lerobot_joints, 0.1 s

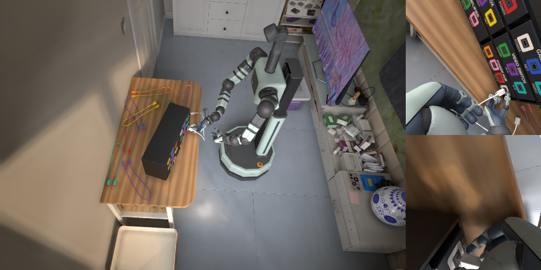R joints 41 -7 96 67 -25 54 56, 561 154 43, 97 23 9, 6 11 -99, 12, tips 13 22 104, 13 57 105, 5 36 62, -8 34 57. L joints 154 38 -41 120 -43 -22 51, 416 305 219, 27 -95 -19, -43 -29 86, 24, tips 12 -21 104, 18 -58 106, 3 -57 105, -10 -58 102. Torso joints 715. Base. Camera 634 1270 1658, -8 -54 -83, -100 7 5
{"right_j1.pos": 41.2, "right_j2.pos": -6.8, "right_j3.pos": 96.4, "right_j4.pos": 66.6, "right_j5.pos": -24.9, "right_j6.pos": 53.6, "right_j7.pos": 56.0, "right_grip.pos": 15, "right_thumb_x.pos": 13.0, "right_thumb_y.pos": 21.9, "right_thumb_z.pos": 104.3, "right_index_x.pos": 12.8, "right_index_y.pos": 57.1, "right_index_z.pos": 105.1, "right_middle_x.pos": 5.5, "right_middle_y.pos": 36.1, "right_middle_z.pos": 62.0, "right_ring_x.pos": -8.3, "right_ring_y.pos": 33.7, "right_ring_z.pos": 56.6, "left_j1.pos": 154.4, "left_j2.pos": 37.6, "left_j3.pos": -40.9, "left_j4.pos": 120.4, "left_j5.pos": -43.1, "left_j6.pos": -21.9, "left_j7.pos": 51.3, "left_grip.pos": 29, "left_thumb_x.pos": 12.4, "left_thumb_y.pos": -21.4, "left_thumb_z.pos": 104.1, "left_index_x.pos": 17.6, "left_index_y.pos": -57.9, "left_index_z.pos": 105.6, "left_middle_x.pos": 3.5, "left_middle_y.pos": -57.3, "left_middle_z.pos": 105.0, "left_ring_x.pos": -10.4, "left_ring_y.pos": -57.8, "left_ring_z.pos": 102.2, "t1.pos": 714.6, "forward.pos": 0.0, "left.pos": 0.0, "turn_left.pos": 0.0}

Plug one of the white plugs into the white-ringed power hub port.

{"right_j1.pos": 41.2, "right_j2.pos": -6.8, "right_j3.pos": 96.3, "right_j4.pos": 66.6, "right_j5.pos": -24.9, "right_j6.pos": 53.6, "right_j7.pos": 56.0, "right_grip.pos": 14, "right_thumb_x.pos": 13.0, "right_thumb_y.pos": 21.6, "right_thumb_z.pos": 104.3, "right_index_x.pos": 12.8, "right_index_y.pos": 56.5, "right_index_z.pos": 105.4, "right_middle_x.pos": 5.4, "right_middle_y.pos": 36.3, "right_middle_z.pos": 62.8, "right_ring_x.pos": -8.3, "right_ring_y.pos": 33.9, "right_ring_z.pos": 57.1, "left_j1.pos": 154.4, "left_j2.pos": 37.6, "left_j3.pos": -40.9, "left_j4.pos": 120.4, "left_j5.pos": -43.1, "left_j6.pos": -21.9, "left_j7.pos": 51.3, "left_grip.pos": 29, "left_thumb_x.pos": 12.6, "left_thumb_y.pos": -21.1, "left_thumb_z.pos": 104.1, "left_index_x.pos": 17.6, "left_index_y.pos": -57.8, "left_index_z.pos": 105.6, "left_middle_x.pos": 3.5, "left_middle_y.pos": -57.5, "left_middle_z.pos": 105.1, "left_ring_x.pos": -10.4, "left_ring_y.pos": -57.8, "left_ring_z.pos": 102.2, "t1.pos": 714.6, "forward.pos": 0.0, "left.pos": 0.0, "turn_left.pos": 0.0}
